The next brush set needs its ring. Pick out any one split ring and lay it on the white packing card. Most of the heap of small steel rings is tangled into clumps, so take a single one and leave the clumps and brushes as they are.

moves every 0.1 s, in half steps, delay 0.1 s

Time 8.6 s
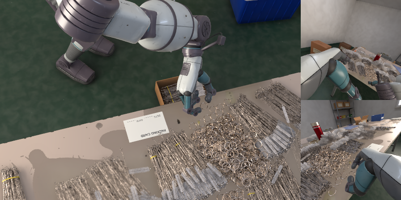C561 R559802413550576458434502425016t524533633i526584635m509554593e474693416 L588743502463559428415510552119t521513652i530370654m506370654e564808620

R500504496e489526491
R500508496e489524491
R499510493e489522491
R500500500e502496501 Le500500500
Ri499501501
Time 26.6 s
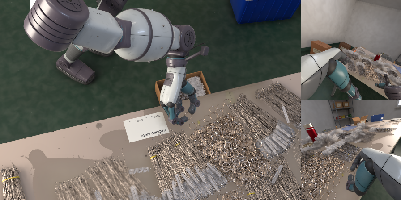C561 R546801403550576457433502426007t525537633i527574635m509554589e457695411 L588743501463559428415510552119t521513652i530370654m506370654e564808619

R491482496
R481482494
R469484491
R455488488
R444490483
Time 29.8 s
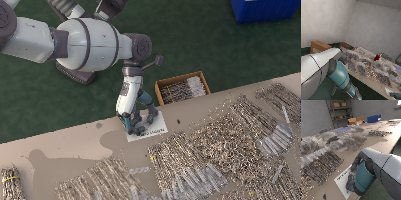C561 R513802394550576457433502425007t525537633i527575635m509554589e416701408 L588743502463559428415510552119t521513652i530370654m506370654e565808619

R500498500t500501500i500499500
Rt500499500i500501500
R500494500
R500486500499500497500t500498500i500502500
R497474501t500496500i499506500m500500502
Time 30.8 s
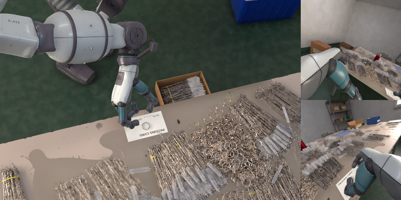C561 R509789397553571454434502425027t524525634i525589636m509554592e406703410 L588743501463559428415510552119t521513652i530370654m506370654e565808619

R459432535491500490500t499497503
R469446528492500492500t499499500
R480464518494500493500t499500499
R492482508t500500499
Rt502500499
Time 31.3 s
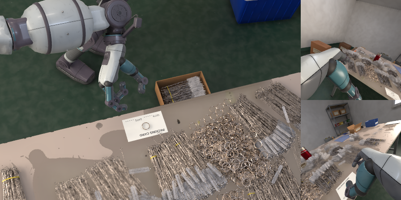C561 R502775403558565451434502425035t521520639i523596641m509554592e387717415 L588743502463559428415510552119t521513652i530370654m506370654e565808619

Rt502500500
R500500500
hold
hold
hold
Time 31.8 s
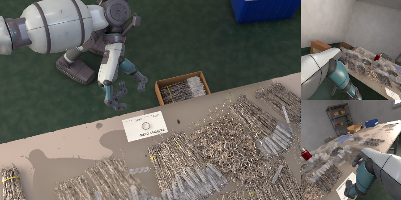C561 R502775404558565450434502425034t523520639i523596641m509554592e386719415 L588743501463559428415510552119t521513652i530370654m506370654e565808619

hold
hold
hold
hold
hold
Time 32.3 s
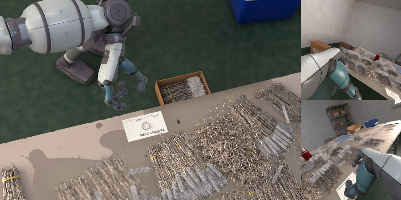C561 R502775404558565450434502425034t523520639i523596641m509554592e386719415 L588743501463559428415510552119t521513652i530370654m506370654e565808619

hold
hold
hold
hold
hold
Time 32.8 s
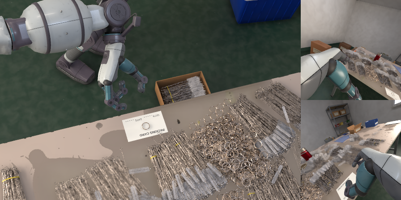C561 R502775404558565450434502425034t523520639i523596641m509554592e386719415 L588743501463559428415510552119t521513652i530370654m506370654e565808619

done
